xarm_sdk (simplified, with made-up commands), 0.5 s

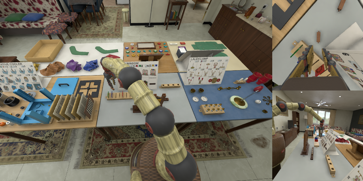R 648 438 110, -1 -1 -100, 79 -61 0, 28. Base. Camera 6 200 915, 58 0 -82, 1 -100 1
arm.set_servo_cartesian([647.6, 438.3, 109.9, 179.9, 0.8, 52.6])
arm.set_gripper_position(180)
base.move(0.0, 0.0, 0.0)

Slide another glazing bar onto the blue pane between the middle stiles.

arm.set_servo_cartesian([672.2, 460.7, 61.5, 180.0, -0.1, 48.2])
base.move(0.0, 0.2, 0.0)
